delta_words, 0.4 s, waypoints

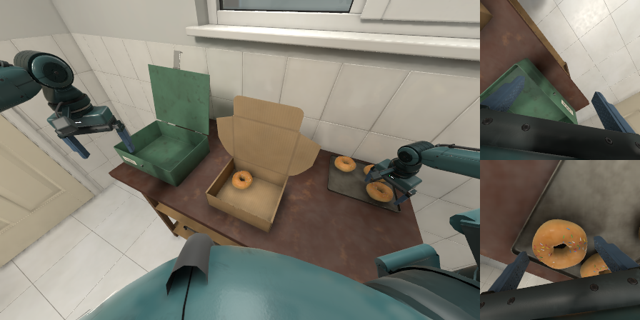R 549 518 356, 19 98 7, -40 1 91, 106. L -379 305 344, 0 100 0, -97 0 -22, 110. Base. Head -13 45. Camera 553, 0 71 71, 100 0 0

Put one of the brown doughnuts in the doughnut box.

R down 15 tipaway 0 L right 0 B500500500
